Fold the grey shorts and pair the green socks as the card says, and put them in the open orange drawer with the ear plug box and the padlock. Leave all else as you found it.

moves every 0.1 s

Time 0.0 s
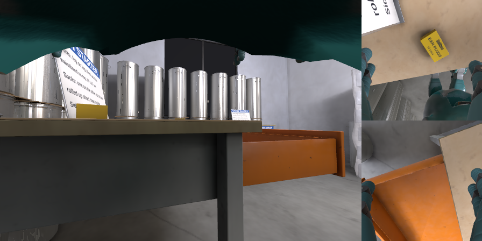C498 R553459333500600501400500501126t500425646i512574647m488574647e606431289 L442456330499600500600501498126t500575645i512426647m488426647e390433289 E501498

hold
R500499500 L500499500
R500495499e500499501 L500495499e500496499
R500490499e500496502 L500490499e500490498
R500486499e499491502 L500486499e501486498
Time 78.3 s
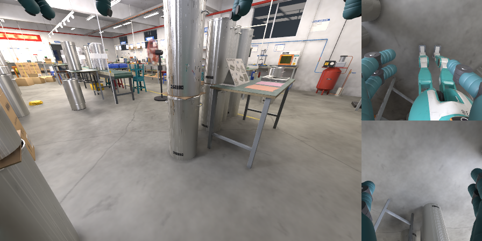C525 R537486308500600500400500500126t500425646i512574647m488574647e578401251 L462486308500600499600500500069t500544645i512457646m488457646e419403253 E500525

hold
hold
hold
E505500
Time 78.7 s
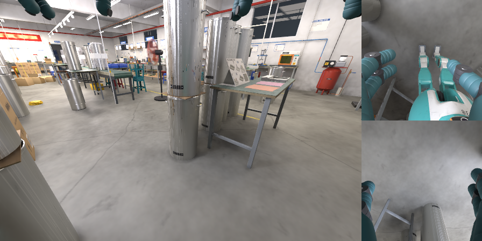C525 R537486308500600500400500500126t500425646i512574647m488574647e578401251 L462486308500600499600500500069t500544645i512457646m488457646e419403252 E500525

E526500
E557500
E586500
E599500
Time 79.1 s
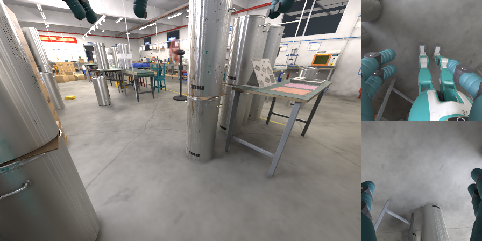C525 R552486299500600500402500519126t500425646i512574647m488574647e580401235 L478486313500600499598500481069t500544645i512457646m488457646e425403267 E511525

E590500
E562500
hold
hold
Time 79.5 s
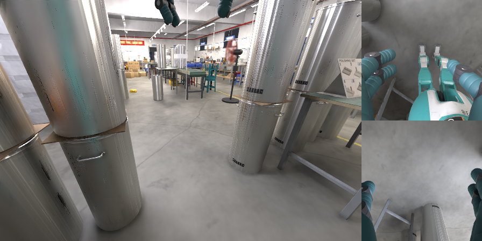C525 R571486279500600500412500548126t500425646i512574647m488574647e578401210 L505486316500600499587500451069t500544645i512457646m488457646e441403289 E529525

hold
hold
hold
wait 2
B502500500
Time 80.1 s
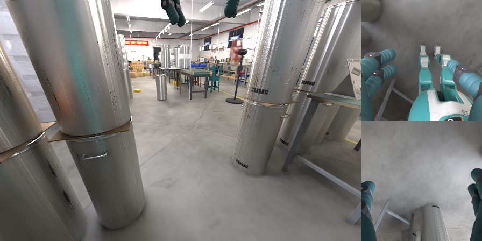C525 R572486278500600500413500550126t500425646i512574647m488574647e578401209 L507486316500600499587500450069t500544645i512457646m488457646e442403290 E530525

B508500502
B515500504
B521500506
B527499508
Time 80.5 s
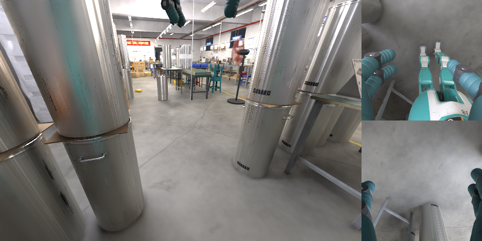C525 R572486278500600500413500550126t500425646i512574647m488574647e577401207 L507486316500600499587500450069t500544645i512457646m488457646e441403289 E530525

B534499510
B540500512
B545500513
B549500514
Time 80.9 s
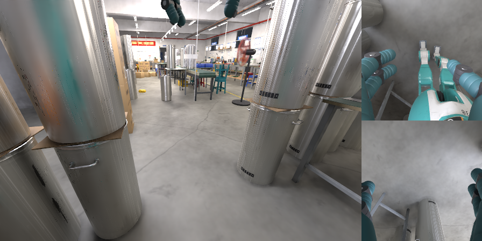C525 R572486278500600500413500550126t500425646i512574647m488574647e577401206 L507486316500600499587500450069t500544645i512457646m488457646e441403288 E530525

B553500515
B558500517
B562500518
R501501501 B565500519
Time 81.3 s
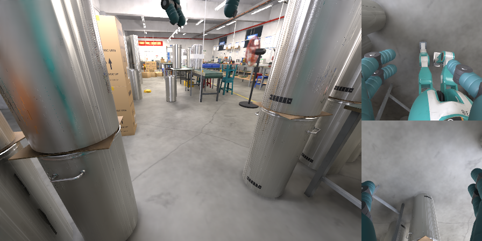C525 R572486278500600500413500550126t500425646i512574647m488574647e576401205 L507486316500600499587500450069t500544645i512457646m488457646e440403287 E530525

B568500520
B570501521
B571501521
B572500521
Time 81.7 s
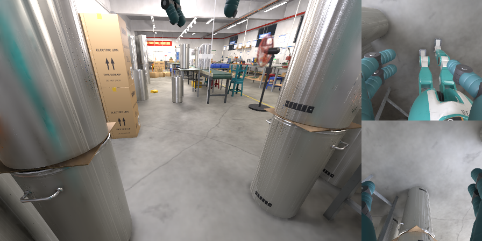C525 R572486278500600500413500550126t500425646i512574647m488574647e576401204 L507486316500600499587500450069t500544645i512457646m488457646e440403287 E530525

B572500521
B573500521
B571500520
B569500520
